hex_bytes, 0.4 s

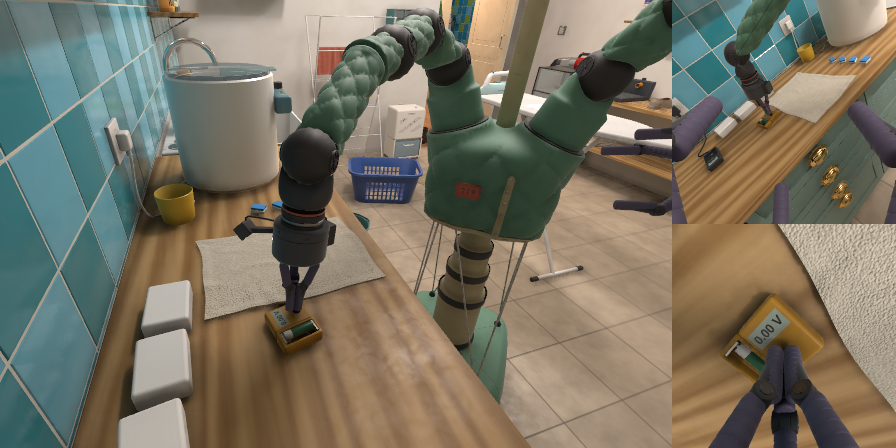R -62 410 433, -12 99 -12, -28 9 95, 2. L 401 177 476, -96 13 27, 27 0 96, 102. Camera 452, 1 51 86, 100 -2 0

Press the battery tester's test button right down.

7F580783E800800800FFF800800800800800800000
